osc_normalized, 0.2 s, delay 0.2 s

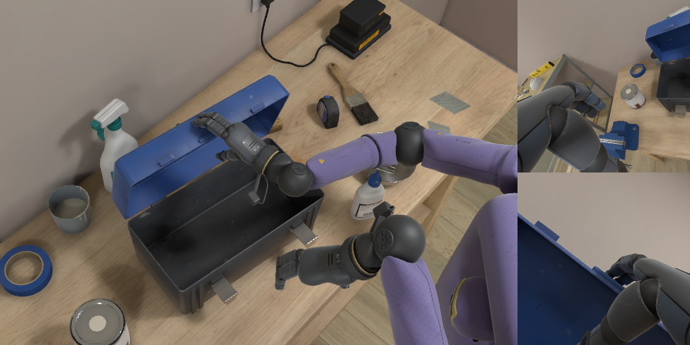R 684 -382 336, 70 -46 -55, 46 -31 83, 82, tips 17 -7 106, 26 91 105, 7 91 105. L 491 16 516, 0 0 -100, -100 0 0, 83, tips 17 11 104, 26 -92 107, 7 -92 107. Camera 614 512 1531, -2 -56 -82, -100 -5 6

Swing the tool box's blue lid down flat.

[-0.103, 0.118, -0.017, -0.029, -0.046, 0.011, -0.71, 0.000, 0.000, 0.000, 0.000, 0.000, 0.000, 0.000, -0.006, -0.004, 0.002, 0.002, -0.001, 0.000, 0.000, 0.000, -1.00, 0.000, 0.000, 0.000, 0.000, 0.000, 0.000, 0.000, 0.000, 0.000]
